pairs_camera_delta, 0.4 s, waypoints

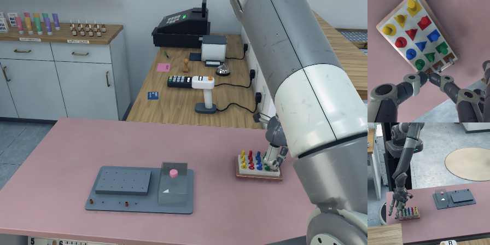R 304 130 968, 4 81 58, 71 -43 56, 1, tips 0 -14 175, 30 102 174, 0 10 178, -30 99 175. Base. Camera 697, 1 -84 -55

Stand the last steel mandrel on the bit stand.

position x=+0 y=+0 z=+0 grip=+7 thumb thumb_x=+0 thumb_y=-4 thumb_z=+0 index index_x=+0 index_y=+0 index_z=+0 middle middle_x=+0 middle_y=+5 middle_z=+0 ring ring_x=+0 ring_y=+0 ring_z=+0
